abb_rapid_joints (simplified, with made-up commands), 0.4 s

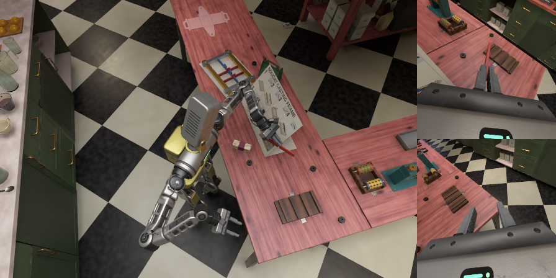R joints 68 84 -40 138 -110 67 45, 434 -267 1216, 83 18 -53, 21 -98 0, 46. L joints 94 86 -68 138 -110 64 47, 435 266 1214, 83 -18 -53, -21 -98 0, 5. Torso joints 471. Base. Camera 478 -531 2547, -27 41 -87, 87 49 -3
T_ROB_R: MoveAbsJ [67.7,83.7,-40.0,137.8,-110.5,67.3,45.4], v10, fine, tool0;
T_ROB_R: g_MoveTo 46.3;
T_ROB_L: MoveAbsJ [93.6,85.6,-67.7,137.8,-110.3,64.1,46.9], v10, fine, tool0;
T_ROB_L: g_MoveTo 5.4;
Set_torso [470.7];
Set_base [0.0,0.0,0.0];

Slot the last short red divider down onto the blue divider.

T_ROB_R: MoveAbsJ [67.9,83.9,-39.9,138.1,-110.4,67.4,45.5], v50, fine, tool0;
T_ROB_L: MoveAbsJ [93.6,86.0,-67.6,138.0,-110.1,63.9,46.7], v80, fine, tool0;
T_ROB_L: g_MoveTo 0.4;
Set_base [-9.0,0.0,2.3];
